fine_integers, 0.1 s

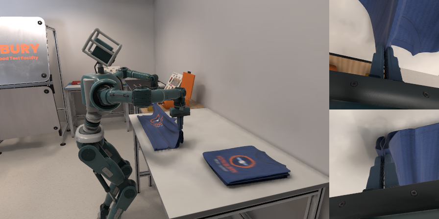R 453 -321 129, 4 0 -100, -100 1 -4, 4. L 456 303 128, 5 0 -100, -100 0 -5, 4. Base. Camera 42 -1416 581, 27 92 -28, 96 -28 -1
45282,-32127,12894,-21936,22076,-359,412,45553,30331,12843,-21946,22009,-491,368,0,0,0

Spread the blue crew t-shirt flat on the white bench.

43734,-32156,14421,-21959,22084,-334,0,43975,30348,14419,-21969,22002,-451,0,-20,10,0
